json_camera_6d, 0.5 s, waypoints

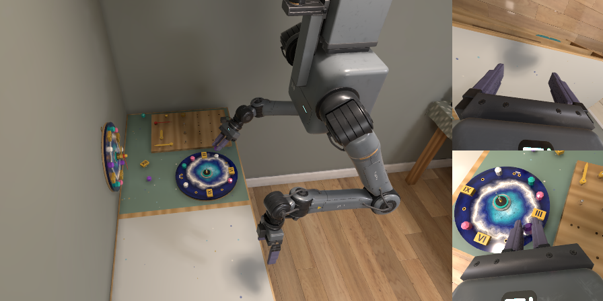R -45 -21 1626, -64 73 24, -59 -66 47, 21. L 142 344 1159, -9 82 56, 22 56 -80, 94. Base. Camera 1233, 3 -70 -71
{"right": {"position": [-0.045, -0.021, 1.626], "rotation": [-0.498, -0.158, -0.853, -0.586, -0.664, 0.465], "gripper": 0.021}, "left": {"position": [0.142, 0.344, 1.159], "rotation": [0.970, -0.056, 0.235, 0.225, 0.563, -0.795], "gripper": 0.094}, "base": [0.000, 0.000, 0.000]}

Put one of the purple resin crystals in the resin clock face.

{"right": {"position": [0.009, 0.018, 1.610], "rotation": [-0.268, -0.536, -0.800, -0.513, -0.624, 0.589], "gripper": 0.000}, "left": {"position": [0.143, 0.344, 1.159], "rotation": [0.970, -0.056, 0.235, 0.225, 0.562, -0.796], "gripper": 0.094}, "base": [0.000, 0.000, 0.000]}
